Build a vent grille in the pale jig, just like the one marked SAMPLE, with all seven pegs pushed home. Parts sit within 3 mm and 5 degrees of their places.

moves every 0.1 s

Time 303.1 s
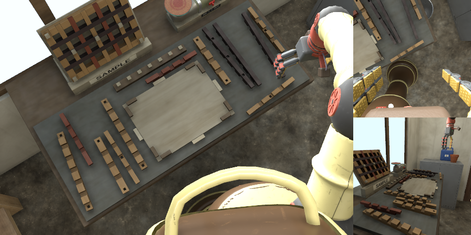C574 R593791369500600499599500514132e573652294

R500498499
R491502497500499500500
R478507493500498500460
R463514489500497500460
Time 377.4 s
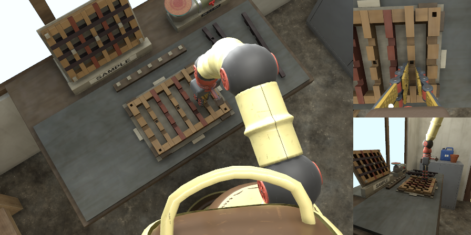C574 R522854368500600499584501554015e536690326

hold
hold
R500501500497500498500
R499499500495500496500
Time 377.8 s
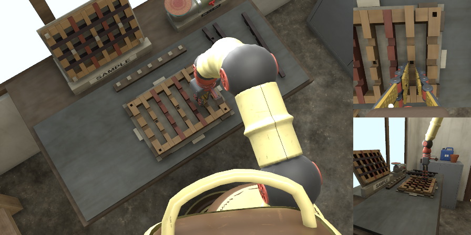C574 R522854368501600497584501554015e535690326

R499498500
R499498499498500499500
R500498498
hold
R501499498
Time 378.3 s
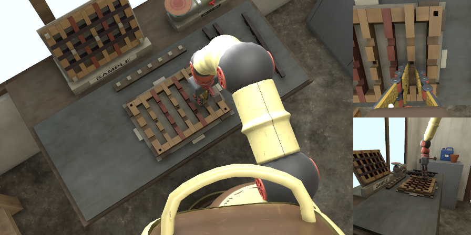C574 R522854369503600494584501554015e534691327

R502499498
hold
R502499499
hold
R501499500
hold
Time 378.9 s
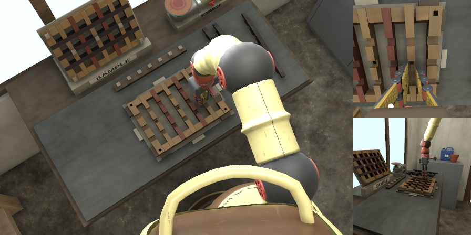C574 R522854368503600494584501554015e534691327

R500499500
R500501500
R501503499
R501504499
hold
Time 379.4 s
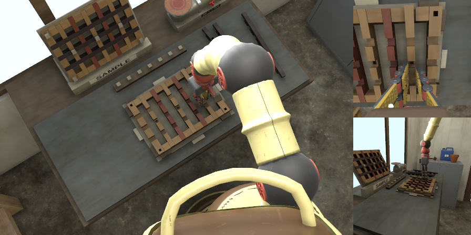C574 R522854369503600494584501554015e534691327

hold
R500501500497500498500
R499499501495500496500
R498499500
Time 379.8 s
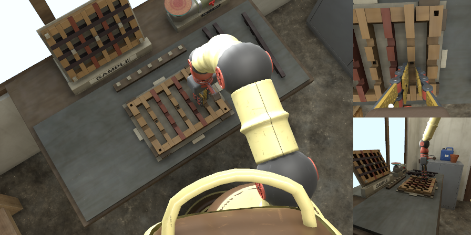C574 R522854369506599490584501554016e533693328

hold
R499499498
R500499497500501501500
R501499497
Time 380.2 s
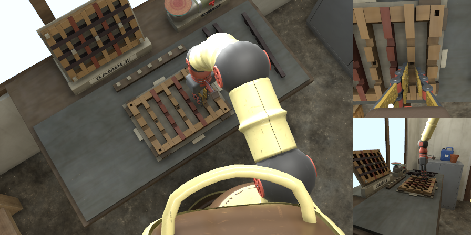C574 R522854369507599489584500554015e533693328

R502499497
R503499498
R503499499
R502499501
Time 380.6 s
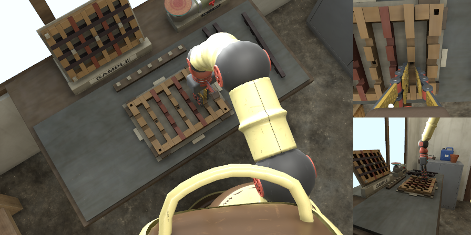C574 R522854369506599488585501553015e533693328

R500499501
R499499501
R499499500
R500501499
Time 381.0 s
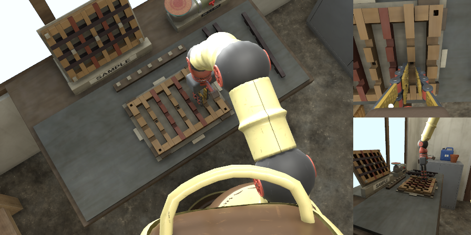C574 R522854369507599488585501553015e533693329

R500503498
hold
hold
R501501498500500500500
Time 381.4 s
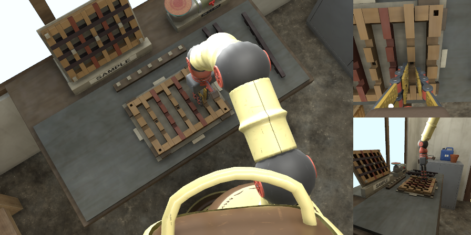C574 R522854369507599488585500553015e533693329

R502500497
R502499497499500499500
hold
R502500497
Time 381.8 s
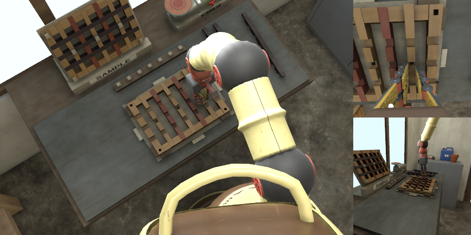C574 R522854369508599488585500553015e533693329

hold
R501499498499500500500
R501500498
R500500499499500499500
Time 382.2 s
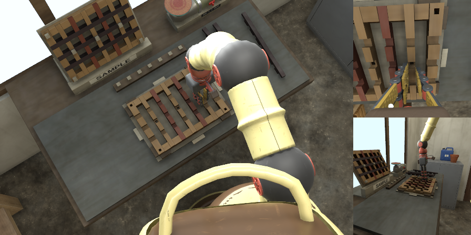C574 R522854369508599486585500553015e532694329

R500500499498500499500
R500500499498500499500
R500500500498500499500
hold
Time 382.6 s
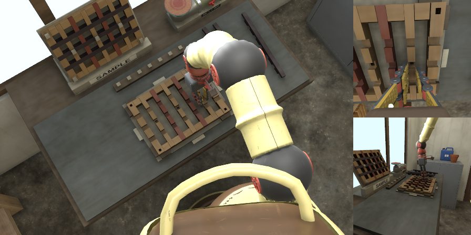C574 R522855369510598484585500553015e531695330

hold
hold
R500499499500500500514
R500499499500500500510
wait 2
